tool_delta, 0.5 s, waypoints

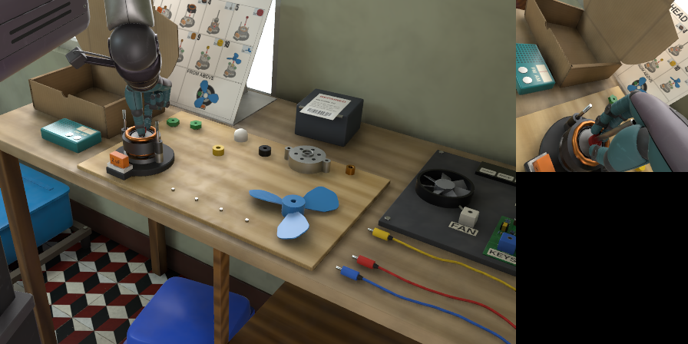R -209 493 991, -4 100 6, -1 -6 100, 10, tips 14 32 125, 24 58 125, 6 56 125, -10 43 56, -22 42 51. Base. Camera 583, 2 51 86, 100 -3 0

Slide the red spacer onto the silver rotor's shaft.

R500500500500500500558t500467500i500535500m500533501r500498506l500499504 B500500500
